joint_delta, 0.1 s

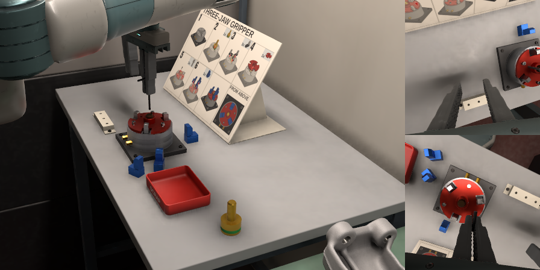R joints 92 -8 -107 81 -86 73 85, 538 178 150, 0 0 -100, -6 100 0, 4. L joints 63 56 -67 101 86 -87 -155, 578 334 143, -4 -20 -98, -27 -94 20, 42. Torso joints 845. Base. Camera -148 -961 735, 53 70 -48, 80 -60 1

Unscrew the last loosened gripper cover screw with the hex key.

R502495493482508495790496 L501500500500500499500500 B500500500
